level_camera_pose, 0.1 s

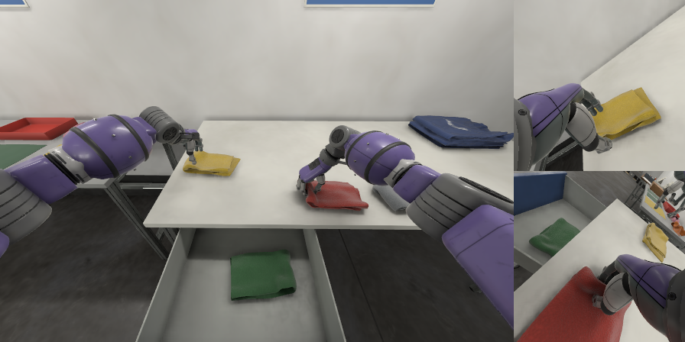R 203 467 432, 22 98 0, -98 22 0, 10, tips 16 38 121, 23 63 124, 6 62 123, -10 40 58. L -227 367 530, 0 99 14, -1 14 -99, 54, tips 15 -12 124, 24 -81 125, 6 -82 126, -10 -40 66. Base. Head 0 40. Camera 1289, 0 65 76, 100 0 0
R551617358522598500402522500010t500500500i500500500m500500500r500500500 L443592383500599514499514401054t500500500i500500500m500500500r500500500 B500500500 E500500

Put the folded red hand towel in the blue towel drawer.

R551617358523597500403523500000t501512496i499492498m500494499r500501499 Lm500500499r500500499
